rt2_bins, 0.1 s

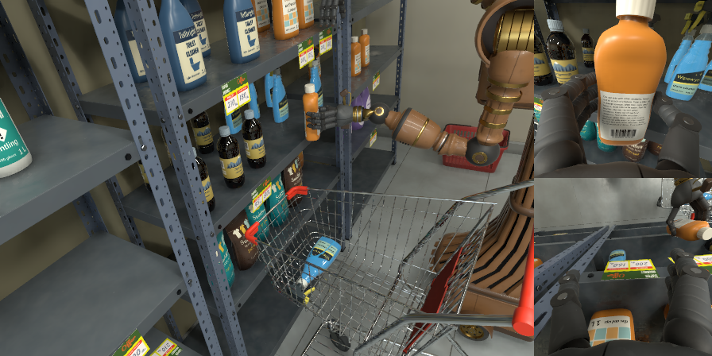R 665 39 1306, 0 0 -100, 0 100 0, 126, tips 0 -75 145, 23 74 147, 0 74 147, -23 74 147. L 653 295 1020, 95 30 -1, 30 -95 0, 72, tips 0 49 145, 23 -40 147, 0 -41 147, -23 -41 147. Camera 74 1415 1547, 51 -68 -52, -84 -53 -13

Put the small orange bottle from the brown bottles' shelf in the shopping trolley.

0 128 128 128 128 128 128 0 128 128 128 128 128 128 128 128 128 128 128 128 128 128 128 128 128 128 138 128 128 128 128 128 128 128 128 128 128 128 128
